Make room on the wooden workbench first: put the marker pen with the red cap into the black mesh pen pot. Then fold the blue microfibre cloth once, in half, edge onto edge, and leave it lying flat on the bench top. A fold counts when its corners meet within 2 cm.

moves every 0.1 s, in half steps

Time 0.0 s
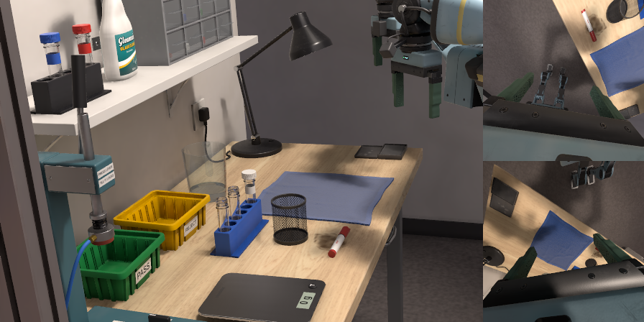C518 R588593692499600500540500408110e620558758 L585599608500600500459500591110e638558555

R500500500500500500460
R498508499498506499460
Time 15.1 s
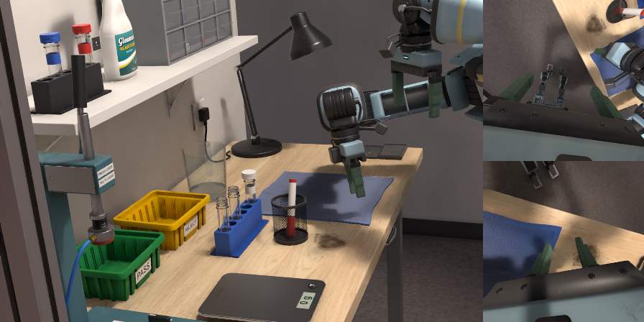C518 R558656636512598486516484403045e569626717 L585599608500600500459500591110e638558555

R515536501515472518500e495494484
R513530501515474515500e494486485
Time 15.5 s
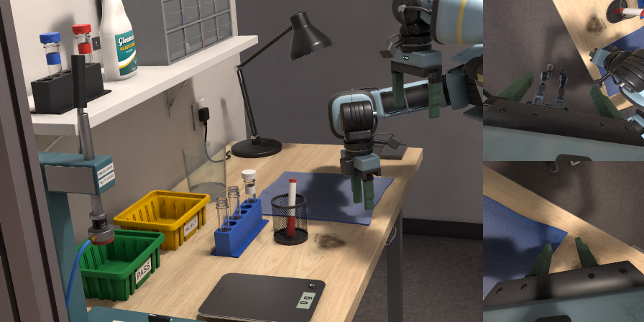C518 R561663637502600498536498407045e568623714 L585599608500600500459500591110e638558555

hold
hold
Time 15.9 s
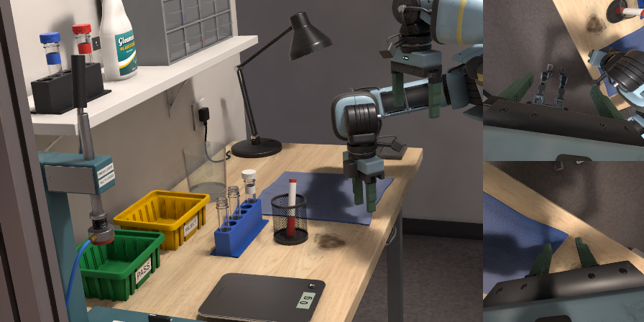C518 R562664637500600500538500408045e568623713 L585599608500600500459500591110e638557555

R501520498
R504540497
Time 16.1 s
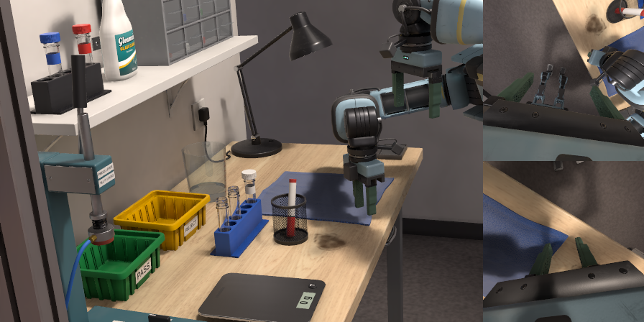C518 R562667636500600500538500408045e568624713 L585599608500600500459500591110e638557555

R503546499
R501540498
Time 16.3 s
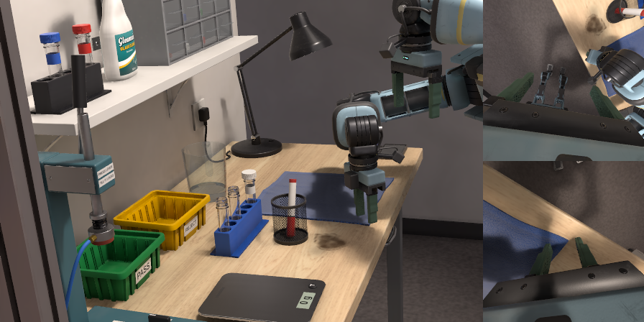C518 R562672636500600500538500408045e569626714 L585599608500600500459500591110e638557555

R500526500
R500512500
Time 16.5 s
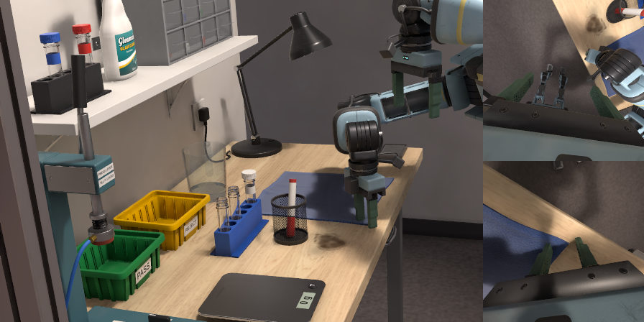C518 R562674636500600500538500408045e569628714 L585599608500600500459500591110e638557555

R500506500
R500508500
R500506500
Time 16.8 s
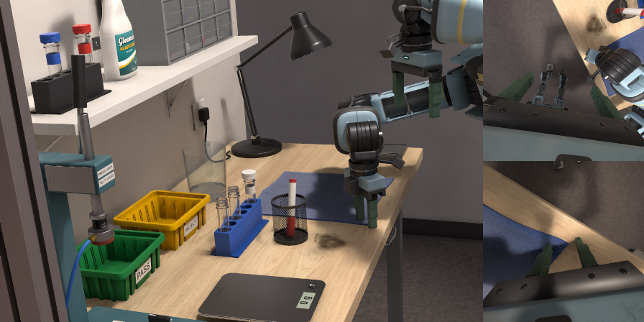C518 R562674636500600500538500408045e569628714 L585599608499600500459500591110e638557555

R499506502500500500488
R497506505
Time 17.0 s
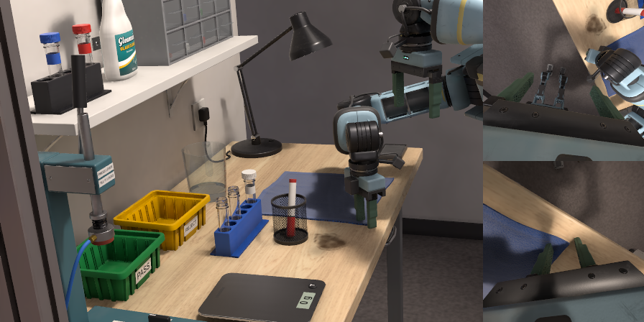C518 R562674637500600501538501408035e569628714 L585599608500600500459500591110e638557555

R497504510498500499480
R496504511
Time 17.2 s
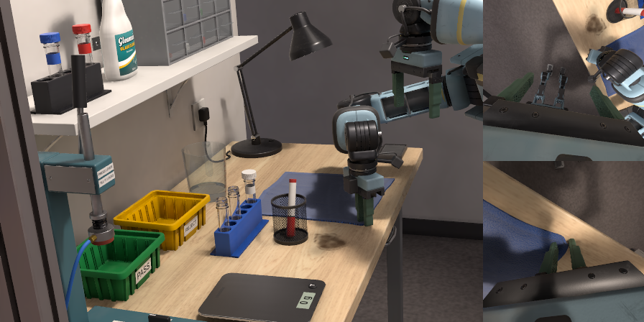C518 R562674638500600500538500408022e569627715 L585599608500600500459500591110e638557555

R497506510498500499490
R495506513
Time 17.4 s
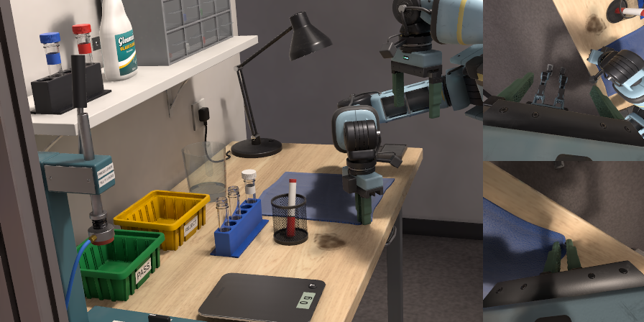C518 R561674639500600500538500408012e570627716 L585599608500600500459500591110e638557555

R496504511500500500494
R496506511500500500494
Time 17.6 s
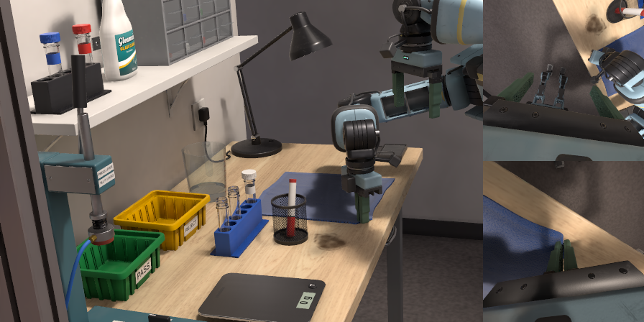C518 R561674640500600500538500408005e570627717 L585599608500600500459500591110e638557555

R498506508
hold
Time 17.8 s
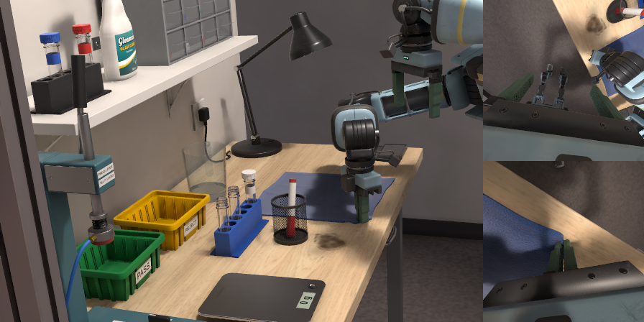C518 R561674640500600499538499408005e570627718 L585599608500600500459500591110e638557555

hold
hold
R499488513502508496500
